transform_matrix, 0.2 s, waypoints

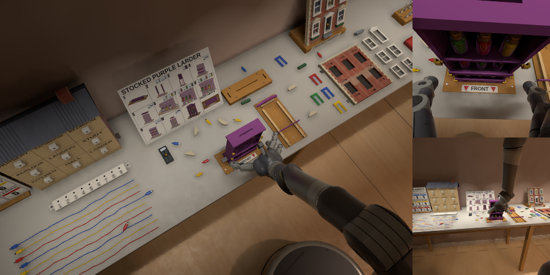R 724 -80 124, 65 -14 -75, -21 -98 1, 152, tips 0 -90 176, 30 124 157, 0 88 178, -30 125 157. Base. Camera 545 342 1300, 28 -26 -92, -68 -74 0
matrix: 0.733 -0.206 0.648 0.724 -0.147 -0.978 -0.145 -0.080 0.664 0.011 -0.748 0.124; gripper: 0.152; thumb: 0.000 -0.090 0.176; index: 0.030 0.124 0.157; middle: 0.000 0.088 0.178; ring: -0.030 0.125 0.157
base: 0.000 0.000 0.000

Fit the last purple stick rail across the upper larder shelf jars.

matrix: 0.735 -0.206 0.646 0.723 -0.147 -0.978 -0.145 -0.080 0.662 0.011 -0.749 0.125; index: 0.030 0.124 0.158; middle: 0.000 0.087 0.178
